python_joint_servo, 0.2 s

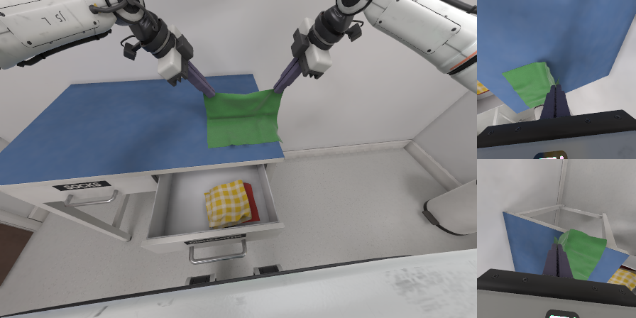R joints 94 43 -78 81 90 -76 -55, 628 -198 879, 38 29 -88, -92 0 -40, 2. L joints 102 24 -95 69 -69 62 128, 630 22 879, 27 -49 -83, 95 0 30, 2. Torso joints 184. Base. Head -7 52. Camera 145 -9 1146, 62 -7 -78, -12 -99 0
right.servo_j([1.633, 0.749, -1.353, 1.415, 1.565, -1.333, -0.962])
right.gripper.move(0.002)
left.servo_j([1.784, 0.411, -1.656, 1.199, -1.204, 1.075, 2.234])
left.gripper.move(0.002)
torso.move(0.184)
base.move(0.000, 0.000, 0.000)
head.move(-0.121, 0.901)

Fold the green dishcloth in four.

right.servo_j([1.621, 0.743, -1.355, 1.401, 1.557, -1.319, -0.971])
right.gripper.move(0.004)
left.servo_j([1.773, 0.402, -1.657, 1.178, -1.207, 1.069, 2.220])
left.gripper.move(0.004)
